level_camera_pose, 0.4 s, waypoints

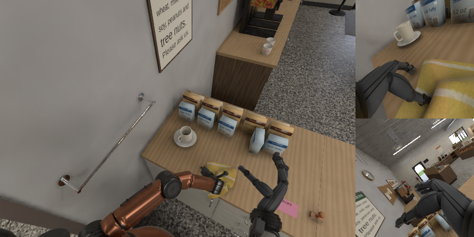R 186 447 197, -29 -5 96, 95 -10 28, 81, tips 13 -10 103, 18 89 104, 3 90 105, -11 90 102. L 133 1132 440, 28 93 26, 67 1 -74, 72, tips 12 3 104, 20 -81 105, 5 -82 105, -8 -34 55. Camera 1147, -5 78 62, 100 6 0
R546612299471495596595490528081t500500500i500500500m500500500r500500500 L533783360528593526567501426072t500500500i500500500m500500500r500500500

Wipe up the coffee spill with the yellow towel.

R547612300 L534785359524593529568505427070t500501500m499505501
